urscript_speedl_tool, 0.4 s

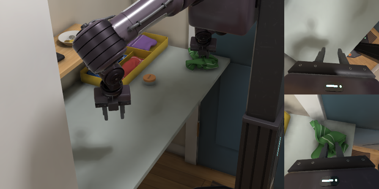R 249 937 1715, 12 85 52, 97 0 -22, 22. L -120 832 1132, -2 97 26, 99 0 11, 42. Base. Camera 995, -2 55 83, 100 3 0

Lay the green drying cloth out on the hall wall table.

speedl(in_tool([-0.001, -0.002, -0.001, -0.01, 0.00, 0.00]), a=5) # right
rq_move(222) # right
speedl(in_tool([0.000, 0.000, 0.000, 0.00, 0.00, 0.00]), a=5) # left
rq_move(158) # left
set_base([0.000, 0.000, 0.000])
